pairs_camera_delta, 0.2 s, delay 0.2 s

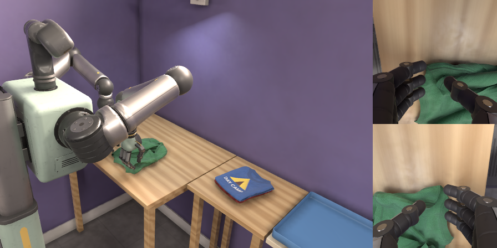R -236 172 1295, 3 86 51, -71 38 -59, 27, tips 0 -23 145, 23 22 147, 0 22 147, -23 22 146. L -362 107 1415, 2 86 51, 72 -37 59, 27, tips 0 23 145, 23 -21 147, 0 -22 146, -23 -21 146. Base. Camera 788, 6 -90 -43

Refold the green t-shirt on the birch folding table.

R: position x=-1 y=+11 z=+4 rotation rx=+0.1 ry=-3.8 rz=-1.8 grip=-1 thumb thumb_x=+0 thumb_y=+0 thumb_z=+0 index index_x=+0 index_y=-1 index_z=+0 middle middle_x=+0 middle_y=-1 middle_z=+0 ring ring_x=+0 ring_y=+0 ring_z=+0 | L: position x=-2 y=+10 z=+4 rotation rx=-0.1 ry=+0.2 rz=+0.2 grip=+1 thumb thumb_x=+0 thumb_y=+0 thumb_z=+0 index index_x=+0 index_y=+0 index_z=+0 middle middle_x=+0 middle_y=+0 middle_z=+0 ring ring_x=+0 ring_y=+0 ring_z=+0 | base forward=+0 left=+0 turn_left=+0.0
